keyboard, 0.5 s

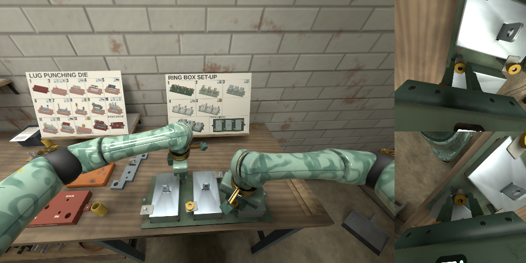R 127 484 188, 0 100 0, -87 0 49, 36. L -59 481 299, -1 100 1, 8 1 -100, 26. Base. Camera 570, 0 66 76, 100 0 0

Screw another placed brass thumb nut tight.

R> q34 L> r1 w1 q34 z10
